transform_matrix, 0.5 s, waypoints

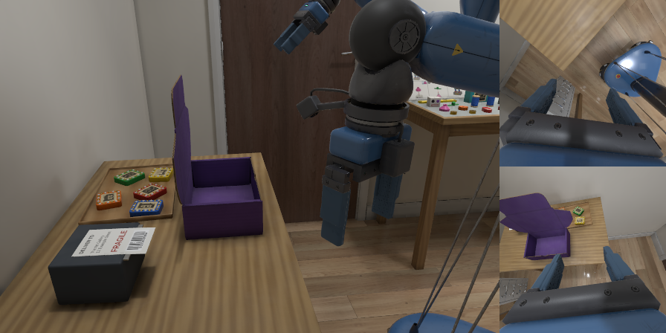R 562 -264 1137, 68 18 -71, 26 -97 0, 75. L 453 313 966, 4 0 -100, -72 -69 -2, 94. Base. Camera 544 734 1211, 11 -92 -38, -99 -10 -3
right matrix: 0.683 0.256 0.684 0.562 0.181 -0.967 0.181 -0.264 0.708 0.000 -0.707 1.137; gripper: 0.075
left matrix: 0.692 -0.721 0.036 0.453 -0.721 -0.693 -0.004 0.313 0.028 -0.023 -0.999 0.966; gripper: 0.094
base: 0.000 0.000 0.000

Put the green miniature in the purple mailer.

right matrix: 0.683 0.257 0.683 0.563 0.180 -0.966 0.183 -0.266 0.708 -0.003 -0.707 1.136
left matrix: 0.692 -0.721 0.035 0.453 -0.721 -0.693 -0.001 0.311 0.025 -0.024 -0.999 0.967
base: 0.026 -0.096 0.136
